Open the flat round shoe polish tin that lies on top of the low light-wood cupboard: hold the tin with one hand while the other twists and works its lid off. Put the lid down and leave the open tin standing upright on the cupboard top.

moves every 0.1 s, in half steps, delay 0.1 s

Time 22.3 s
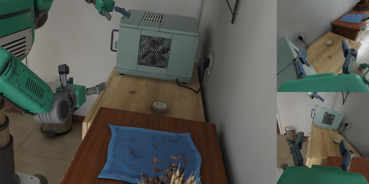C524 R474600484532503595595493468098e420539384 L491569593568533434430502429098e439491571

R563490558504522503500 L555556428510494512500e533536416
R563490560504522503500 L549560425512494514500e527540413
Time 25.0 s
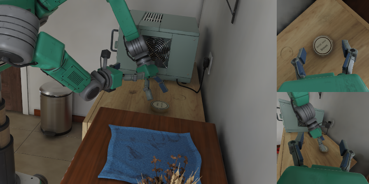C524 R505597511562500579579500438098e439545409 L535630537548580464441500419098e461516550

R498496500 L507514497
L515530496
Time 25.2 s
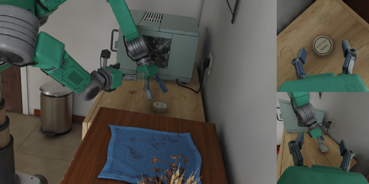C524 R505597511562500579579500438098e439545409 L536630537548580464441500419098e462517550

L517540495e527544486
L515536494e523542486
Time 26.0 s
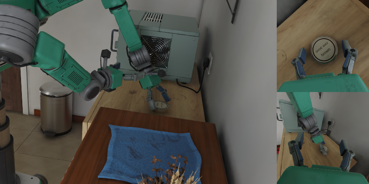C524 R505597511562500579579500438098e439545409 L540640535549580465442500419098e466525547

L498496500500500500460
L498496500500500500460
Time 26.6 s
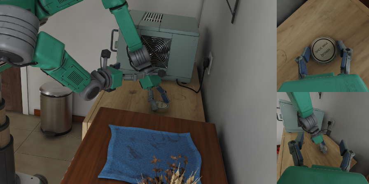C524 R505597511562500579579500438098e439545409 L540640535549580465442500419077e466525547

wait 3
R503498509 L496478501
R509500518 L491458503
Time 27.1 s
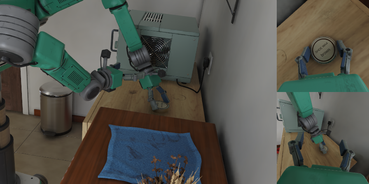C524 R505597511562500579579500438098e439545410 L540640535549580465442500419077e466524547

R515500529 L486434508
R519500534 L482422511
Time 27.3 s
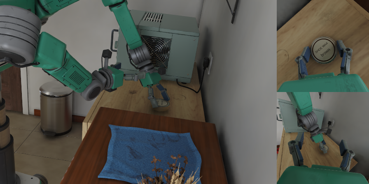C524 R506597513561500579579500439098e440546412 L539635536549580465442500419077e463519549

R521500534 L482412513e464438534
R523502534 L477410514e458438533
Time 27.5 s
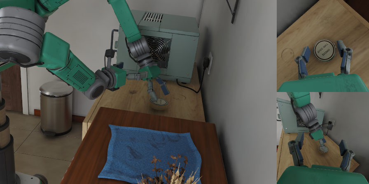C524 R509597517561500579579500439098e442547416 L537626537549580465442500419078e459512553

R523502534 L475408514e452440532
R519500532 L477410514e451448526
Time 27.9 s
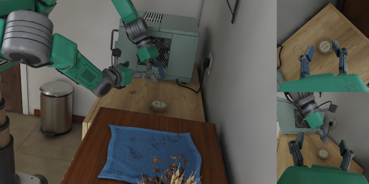C524 R514598524561500579579500439098e444550422 L533608540549580465442500419055e449501558

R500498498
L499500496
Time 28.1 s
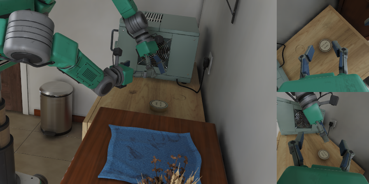C524 R514598524561500579579500439098e444550422 L533608540549580465442500419055e449501558

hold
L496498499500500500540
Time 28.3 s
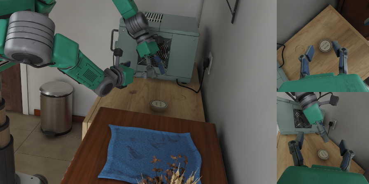C524 R514599524562500579579500438098e444550422 L533608540549580465442500419055e449501558

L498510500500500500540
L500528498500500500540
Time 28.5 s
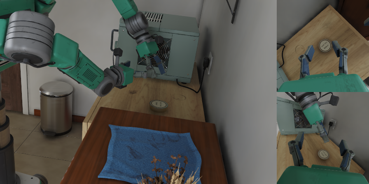C524 R514598524562500579579500438098e444550422 L533608540549580465442500419055e449501558

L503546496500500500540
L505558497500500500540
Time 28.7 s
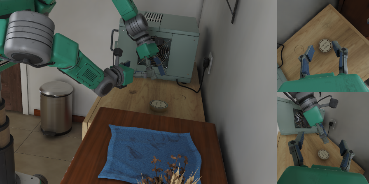C524 R514598524562500579579500438098e444550422 L534612540549580465442500419063e453504558

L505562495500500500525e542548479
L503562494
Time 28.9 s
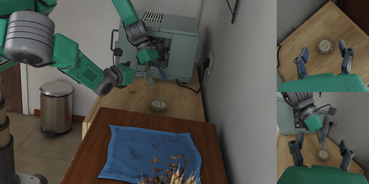C524 R514598524562500579579500438098e444550422 L534619540548580465441500419098e457508556

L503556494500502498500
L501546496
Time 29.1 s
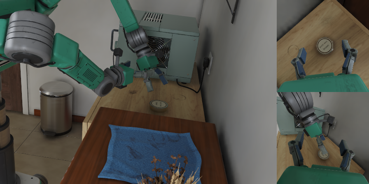C524 R514598524562500579579500438098e444550422 L535625539548580465441500419098e460513554

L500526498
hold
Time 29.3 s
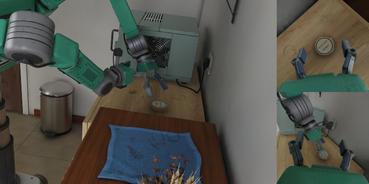C524 R514598524562500579579500438098e444550422 L535629539548580464441500419098e461515553

hold
L496496499
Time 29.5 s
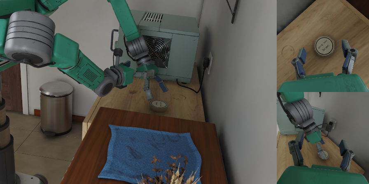C524 R514598524562500579579500438098e444550422 L536630539549580464441500419098e462516552

hold
L501510496
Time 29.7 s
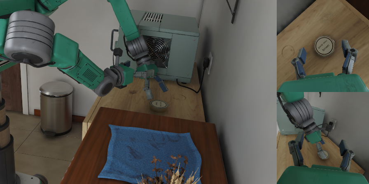C524 R514598524562500579579500438098e444550422 L536630539549580464441500419098e462516552

L505526493500498500500
L510536490
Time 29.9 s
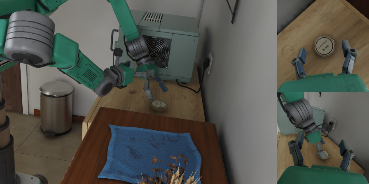C524 R514598524562500579579500438098e444550422 L536632539549580464441500419098e463518551

L510534490
L505526493
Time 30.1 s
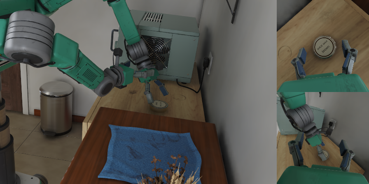C524 R514598524562500579579500438098e444550422 L537635538549580465441500419098e464520551

L501516496
L500506498
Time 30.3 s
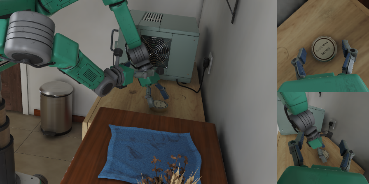C524 R514598524562500579579500438098e444550422 L538639537549580465441500419098e466524549

hold
hold
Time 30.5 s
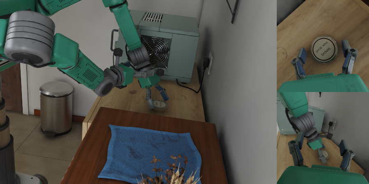C524 R514598524562500579579500438098e444550422 L538640537549580465441500419098e467524549

L496496499500500500460
L496496499500500500460
L496496497500500500460
hold
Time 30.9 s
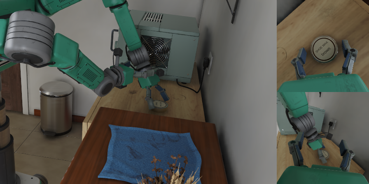C524 R514598524562500579579500438098e444550422 L538640537549580465441500419098e467524549

hold
L498496500500500500470
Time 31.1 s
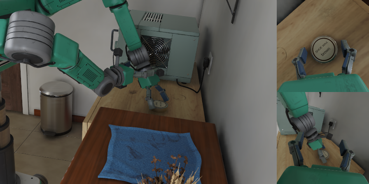C524 R514598524562500579579500438098e444550422 L538640537549580465441500419077e467524549

hold
hold
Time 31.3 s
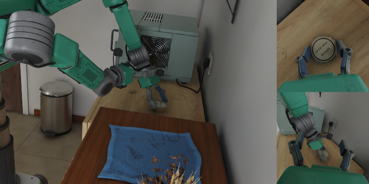C524 R514598524562500579579500438098e444550422 L538640537549580465442500419077e467524550

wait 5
L496496497
hold
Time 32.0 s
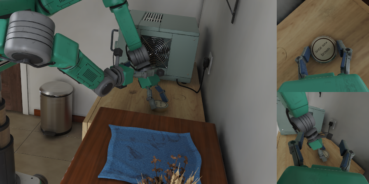C524 R514598524562500579579500438098e444550422 L538640537549580465441500419077e467524550

hold
hold
R500498502 L494476501
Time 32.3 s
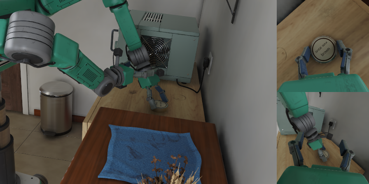C524 R514598524562500579579500438098e444550422 L538640537549580465441500419077e467524549

R501498504 L491456503e486472510
R501496508 L487434504
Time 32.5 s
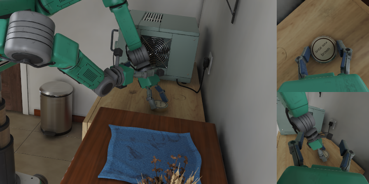C524 R514599524562500579579500438098e445550422 L538637537549580465442500419077e465521550

R501496508 L483422507
R502498511 L482412509
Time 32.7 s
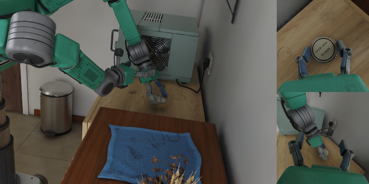C524 R515599525562500579579500438098e445550423 L537631538549580465442500419077e461515553

R504498511 L480408511e456438541
R505498509 L478404510
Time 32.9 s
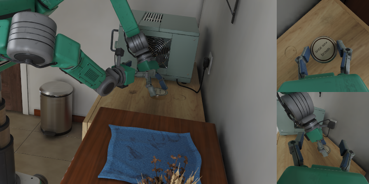C524 R515599526562500579579500438098e445550424 L536624539549580465442500419077e459511555

R505498507 L476404510
R505496509 L476404510e444452509
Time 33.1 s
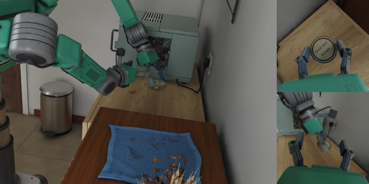C524 R516599527562500579579500438098e445551425 L533612540549580465442500419077e450501561

R505496509 L478410510e442462484
R503498507 L481422507
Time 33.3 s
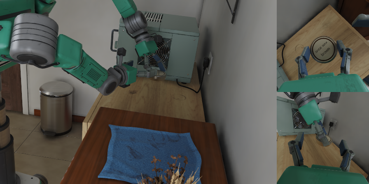C524 R517599529562500579579500438098e446552426 L531603542549580464442500419077e443496560

R501498504 L485436506
L491462503
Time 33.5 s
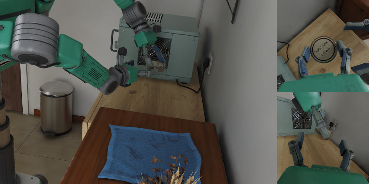C524 R518599529561500579579500439098e446552427 L529595542549580465441500419077e438494558

L496484501
R498498500
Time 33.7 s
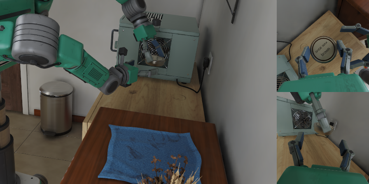C524 R518599530561500579579500439098e446552427 L529592543549580465441500419077e437493557

hold
hold
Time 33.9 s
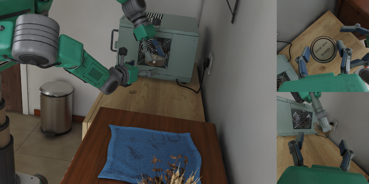C524 R518599530562500579579500438098e446552427 L529592543549580465441500419077e437493557

hold
R494496497
hold
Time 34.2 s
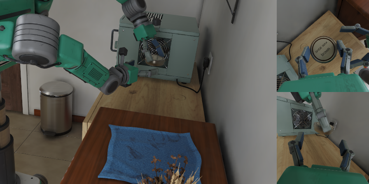C524 R518599530562500579579500438098e446552427 L529592543549580465441500419077e437493557

hold
hold
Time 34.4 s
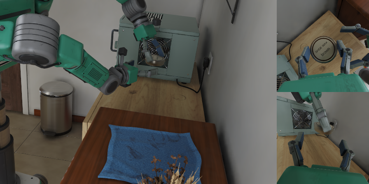C524 R518599530562500579579500438098e446552427 L529592543549580465441500419077e437493557

R508496514
R521496530
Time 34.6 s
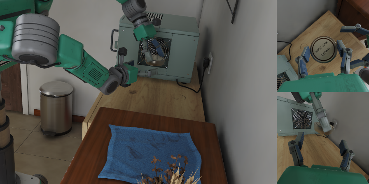C524 R518599530562500579579500438098e446552428 L529592543549580465441500419077e437493557

R529496544498502500500
R531496546
